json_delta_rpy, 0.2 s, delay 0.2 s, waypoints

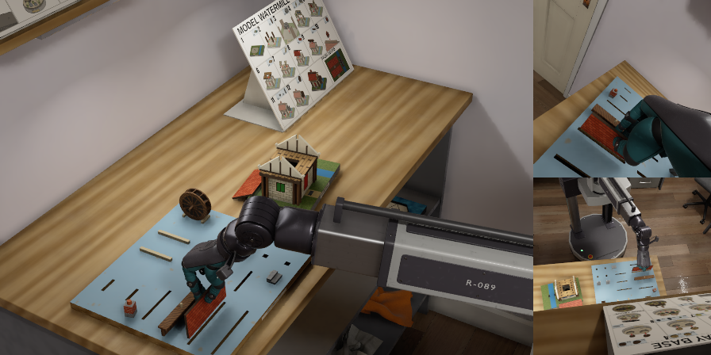R 728 -13 936, 0 0 -100, 96 -28 0, 0, tips 15 40 121, 23 55 121, 6 56 122, -8 29 65, -17 31 57. Base. Camera 336 1049 1954, 20 -80 -56, -97 -24 -2

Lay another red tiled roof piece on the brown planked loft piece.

{"arm": {"position": {"x": -4.2, "y": -11.3, "z": 3.0}, "rotation": {"roll": -0.1, "pitch": -0.7, "yaw": 0.1}, "grip": 0.01, "thumb": {"thumb_x": 1.9, "thumb_y": 14.9, "thumb_z": -6.7}, "index": {"index_x": -1.4, "index_y": -8.3, "index_z": -2.8}, "middle": {"middle_x": 0.2, "middle_y": -5.8, "middle_z": -3.1}, "ring": {"ring_x": -1.0, "ring_y": -0.1, "ring_z": -2.5}, "little": {"little_x": 0.4, "little_y": 0.2, "little_z": 0.4}}, "base": {"forward": 0.3, "left": 0.2, "turn_left": 0.0}}
